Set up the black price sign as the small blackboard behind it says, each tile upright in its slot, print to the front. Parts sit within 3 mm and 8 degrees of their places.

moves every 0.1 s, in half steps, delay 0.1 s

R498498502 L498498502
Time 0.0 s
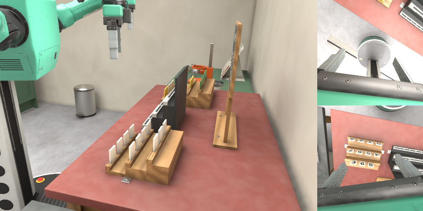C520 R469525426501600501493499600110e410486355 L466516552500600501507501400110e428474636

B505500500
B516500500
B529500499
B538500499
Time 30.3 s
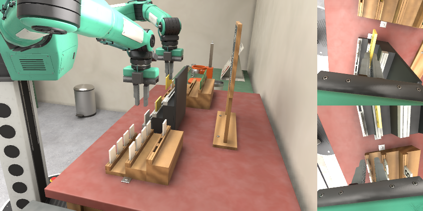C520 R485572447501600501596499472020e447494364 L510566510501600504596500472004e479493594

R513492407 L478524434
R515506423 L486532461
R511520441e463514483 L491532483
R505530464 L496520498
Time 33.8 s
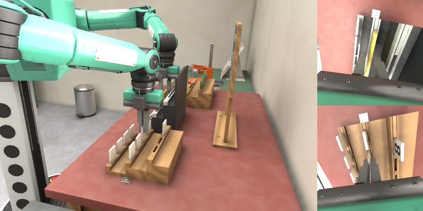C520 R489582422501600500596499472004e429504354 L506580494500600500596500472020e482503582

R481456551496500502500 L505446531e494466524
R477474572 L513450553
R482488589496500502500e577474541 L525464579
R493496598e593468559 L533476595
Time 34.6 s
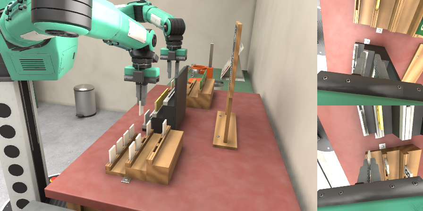C520 R486572453498600495596500472004e457494372 L517566521500600500596500472020e476495603

R523500601e580492594 L565488584
R527504599498500502500e573496597 L567486584
R526512593 L569486585
R522522586498500500500 L569488583
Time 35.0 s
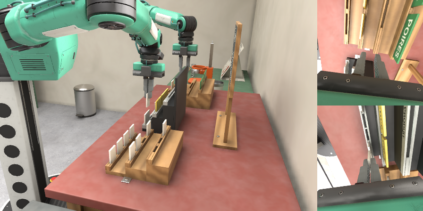C520 R491573475497600492596500472004e475492393 L532564539499600500596501472020e473496611

R518534570496500500500 L567488580
R514540549 L567488578
R507540529 L569490579
R501534512500500500500 L567494578
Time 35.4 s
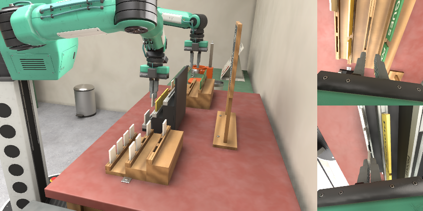C520 R496580491497599489596500472004e484496410 L547562558499600500596501472020e473497613

R498520502 L558506570
L549518559
L533528537
L514530517
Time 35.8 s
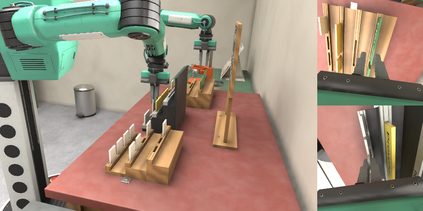C520 R496585493497599489596500472004e486499412 L561563574499600500596501472020e475501610

L504518504
hold
L496498500
L496498500
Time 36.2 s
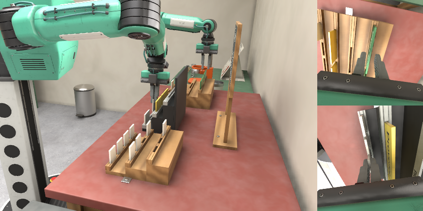C520 R496585493497599489596500472004e486499412 L563568576499600500596501472020e476504608

hold
hold
R498500498 L496498498
L496498496
R498498498
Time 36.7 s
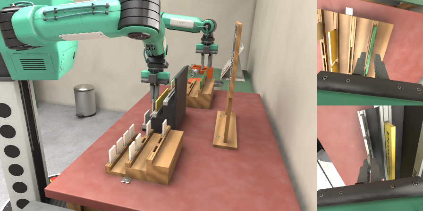C520 R496585492497599489596500472004e485499412 L563568576499600500596501472020e476504609

hold
hold
hold
R498504500 L498506500
R498510500500498498500 L498516498
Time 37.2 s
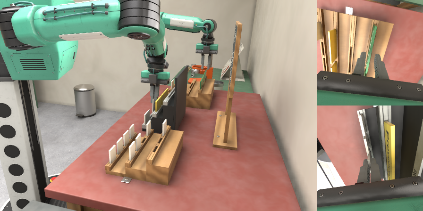C520 R496585492497599489596500472004e485499412 L563568576499600500596501472020e476504608

R498512500 L498524498
R498510500 L498528500
R498506500 L498524500
R498504502 L498518500
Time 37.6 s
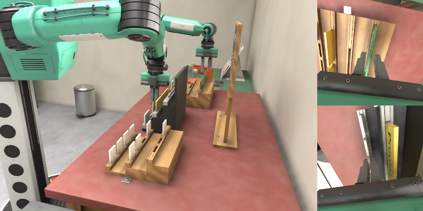C520 R496587492497599489596499473004e486500412 L563572575499600500596501472020e476506608

R500502504 L496512500
R500502502502500500500 L496508500500500500480
R498506500508500497500e495504486
R496510496516500495500
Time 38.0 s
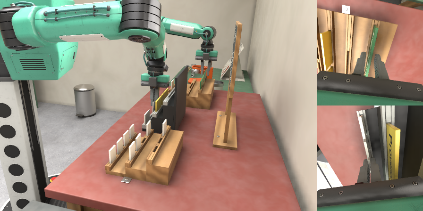C520 R496589492497599489596500473004e486501413 L563576575499600500596501472012e476508608

R496510496516500495500
R498510496512502495500
R498504498508500497500
R496500498
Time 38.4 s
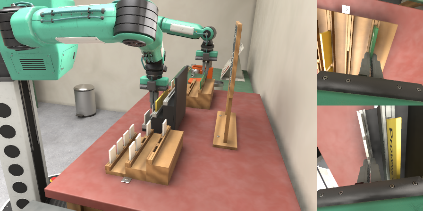C520 R496591492501600500596499472004e483503406 L563576575499600500596501472004e476508608

R498498500500500500500
R498498500
R498500500500500500516 L498494500
L496476500
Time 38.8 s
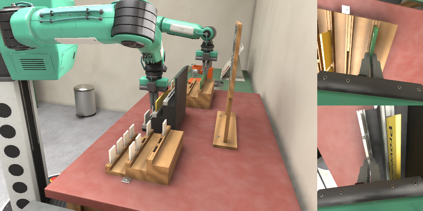C520 R496591492501600501596499473004e483503405 L563576575499600500596501472004e476508608

R498496498 L494454497
R496480498 L481442490
R495464493 L464442479
R490454477 L441452464e485466529
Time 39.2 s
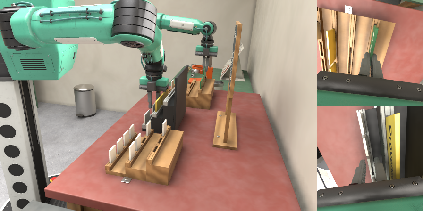C520 R496590491501600501596500473020e483503404 L562569574500600500596501472004e475504609

R484454456 L422466451502500500500e483468531
R476462434e461476440 L415478440e486478525
R471470419 L416486432e491486515
R470478411 L423490423e500484496
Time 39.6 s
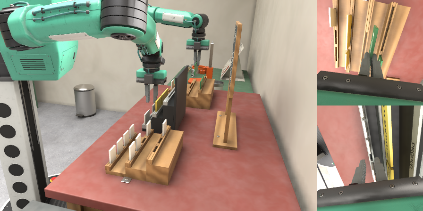C520 R493581482501600501596499473020e477497394 L547561564500600502596500472004e471497617

R468484409 L434490414e510486477
R466486409 L444488405
R466488409498502500500 L451488401
R466492409 L457486400502500500500
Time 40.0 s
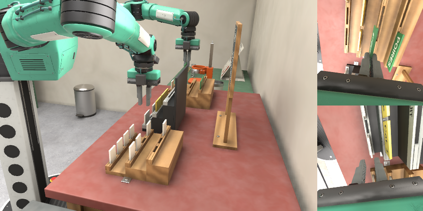C520 R486577462501600502596499473020e461496375 L533559546500600502596501472004e471493615

R468498413498500502500 L461486400
R473510423e426516451 L465486398
R477520440e443516467 L467488399
R483526464e468516481 L469488401500500500500
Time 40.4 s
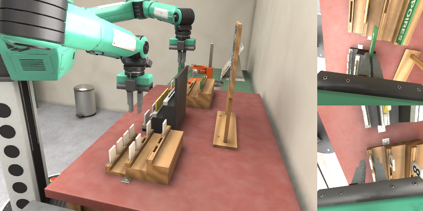C520 R480577443501600501596499472020e442500360 L525556523500600503596501472004e476491601

R491528483 L467486399
R496518496 L467490399
R498504500 L469496401500500500500
L470506409
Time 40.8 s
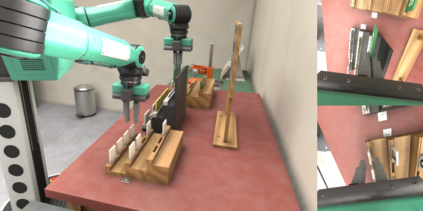C520 R478583437500600501596500472020e438503357 L518554500500600504596501472004e480489584

L473518425500500498500
L482528452
L490530477
L497518494
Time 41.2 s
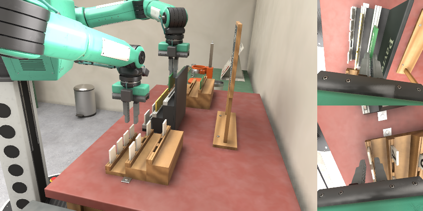C520 R478583437501600501596500472020e438503357 L513558483500600505596501472004e481491569

L498504502500500500500
hold
hold
L498498502
hold
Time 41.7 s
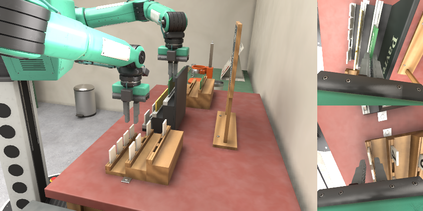C520 R478583437501600501596500472020e438503357 L513560482500600504596501472004e482493568

L498498504
R498498504 L497498506
hold
hold
hold
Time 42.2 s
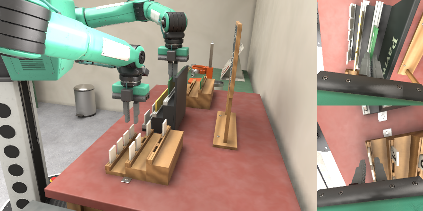C520 R478583438501600501596500472020e438503358 L513561483500600504596501472004e482493568

R498506502 L500504502
R498516504 L500508502500500498500
R498522504 L500510502
R498526502 L498510500
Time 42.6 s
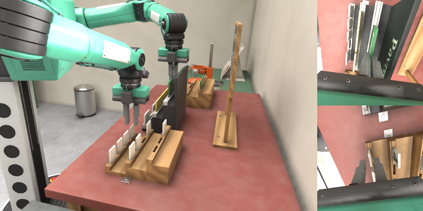C520 R478586438501600501596500472020e438503358 L513562483501600505596500472004e482493568

R498524502 L496506500e499498494
R498520502 L496502498e499498494
R496512502 L496500498
R498506502498500498480 L496502500498500500500
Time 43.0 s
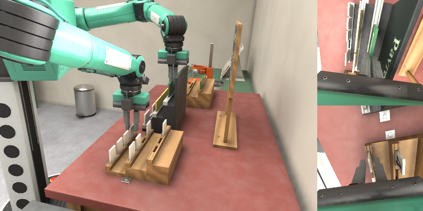C520 R478591438500600501596500472020e440505359 L513564482501600505596501472004e482493567

R498502502 L498506502496500500500
R498500502500500500500 L498510504494500501500
L500510504
L499510506496500502500
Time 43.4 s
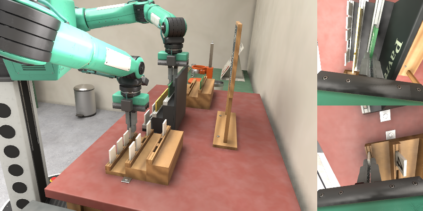C520 R478591438501600500596499472004e440505359 L513566483500600502596500472004e482495569

hold
hold
hold
L498498502500500500516
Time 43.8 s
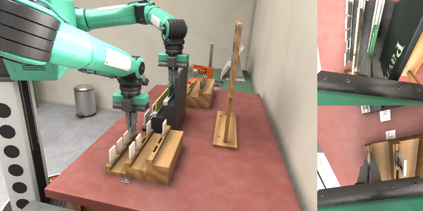C520 R478591438501600500596499472004e440505359 L513567483500600500596500472004e482496570

hold
hold
hold
L498488504
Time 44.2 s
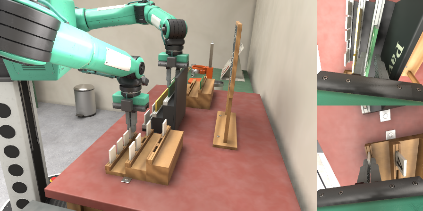C520 R478591438501600500596499472004e440505359 L513567483499600500596501472020e482496570

L497470506
R498488502 L498458522
R498468502 L496462546
R501450510498500500500 L497474572
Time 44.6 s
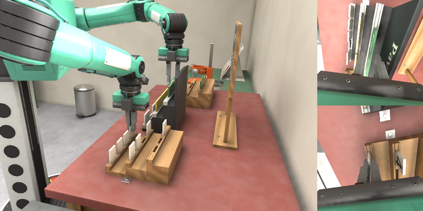C520 R478590438501600500596499472004e440505359 L513561486500600500596500472020e482494572

R504440524496500502500e521470512 L496486592
R512440545496500502500e547462530 L497500604
R520446568496500502500 L498508608
R525456583494500501500 L496512606
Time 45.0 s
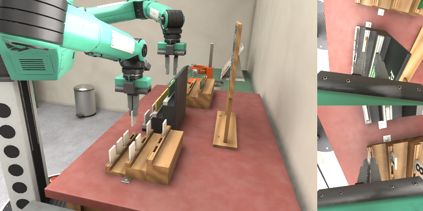C520 R480578445500600498596499472004e444500362 L513559506500600500596500472020e479491590

R526464593496500502500 L496514606
R525470595496500502500e587470586 L496514606e470504584
R527472595e580468596 L495512604
R528474589496500500500 L494510606
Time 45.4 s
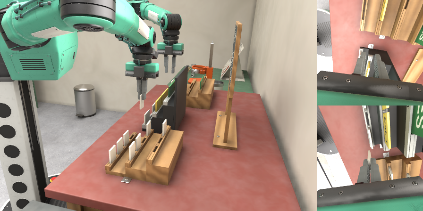C520 R486570465499600494596500472004e463492378 L512562529500600500596500472020e473492610

R529478577 L496512606
R525496558498500502500 L496512606
R518522540 L497512602
R512548525498500500500 L497512600e452508564
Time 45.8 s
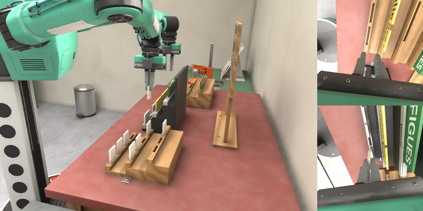C520 R492568480498600491596500472004e475489395 L512565553500600500596500472020e463494629

R507568513498500500500 L495512596
R502570504498498500500 L497508578
R498554500498498500500 L497506556
R498532498498500500500 L497502532
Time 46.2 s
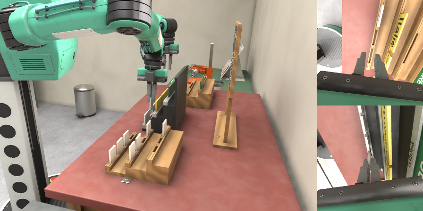C520 R494582483497599490596500473004e481496402 L511568572499600499596500472020e453497642

L497500514
hold
hold
hold
hold
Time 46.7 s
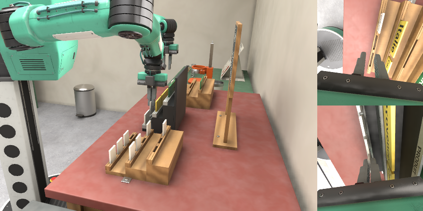C520 R494585483497599489596500472004e482498403 L511568575499600500596501472020e450497644

L498498498
R498500496 L498498496
L498498496
hold
L498498498
hold
